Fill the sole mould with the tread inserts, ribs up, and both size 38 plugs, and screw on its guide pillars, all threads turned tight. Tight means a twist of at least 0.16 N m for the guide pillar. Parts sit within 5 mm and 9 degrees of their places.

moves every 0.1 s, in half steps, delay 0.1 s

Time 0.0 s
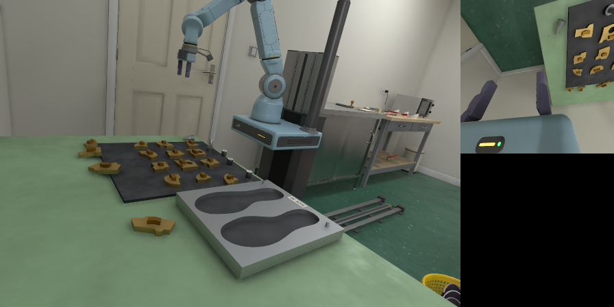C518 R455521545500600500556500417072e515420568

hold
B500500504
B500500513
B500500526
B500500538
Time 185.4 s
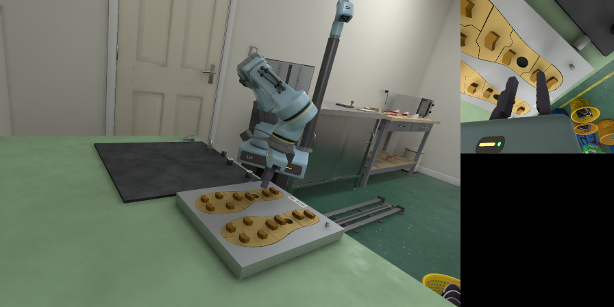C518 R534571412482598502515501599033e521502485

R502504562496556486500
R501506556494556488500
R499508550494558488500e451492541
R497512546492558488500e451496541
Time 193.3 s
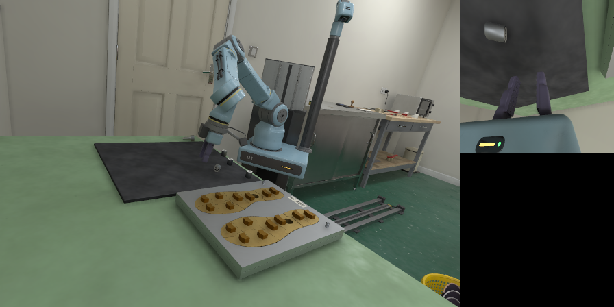C518 R490573435479598495523500403029e498489511

R474498509500558510500
R478500511502558510500e515506480
R482500516504558512500e513508480
R488500518506556510500
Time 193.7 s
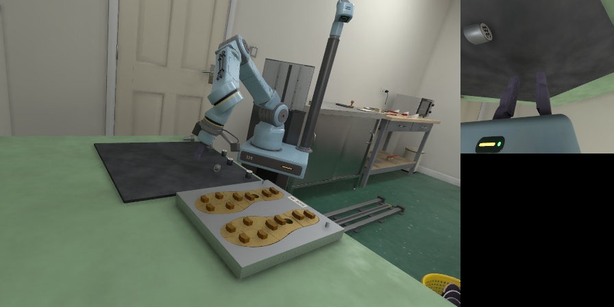C518 R485572436471596504485500401029e502489507

R489500520506556510500
R497502522506556510500
R503502524508556508500
R507502524508558506500
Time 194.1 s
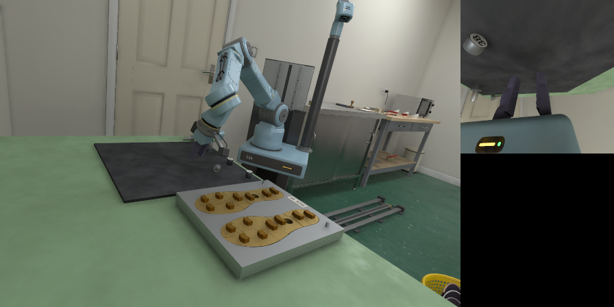C518 R483572441469592523441500420029e505491502

R513502520508558506500e507518480
R522502519510556506500e507520480
R526504519512556504500e507520480
R532504515512558504500
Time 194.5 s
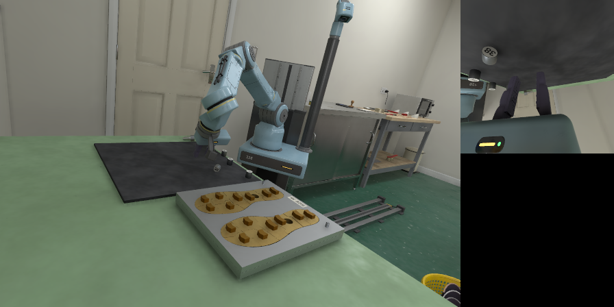C518 R485572445478589540412500452029e508494498

R536504511512558502500
R544506505512556500500
R544508501510554500500
R536508497508542500500
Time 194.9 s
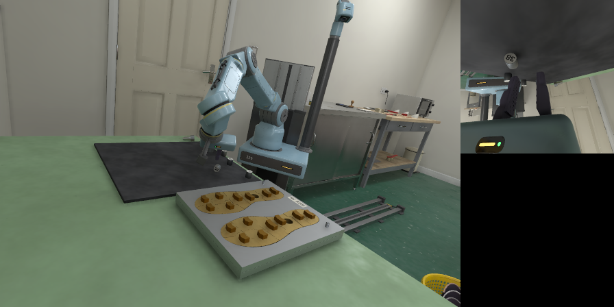C518 R493574448497584553400500494029e509498494

R524510497506530498500
R512508496504516498500
R506502498
Re494502504
